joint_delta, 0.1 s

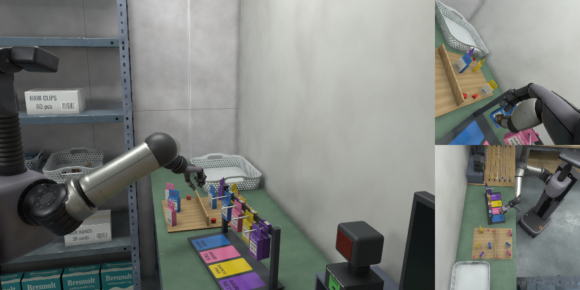R joints 126 35 46 97 -119 -58 95, 621 -166 228, 24 -9 -97, 90 -36 25, 14, tips 12 26 104, 20 52 106, 5 53 106, -8 34 55. Torso joints 821. Base. Camera -394 -915 721, 81 53 -26, 55 -84 1

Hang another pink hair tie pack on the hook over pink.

R500501500500500500500501t500500500i500500500m500500500r500500499 B548514501
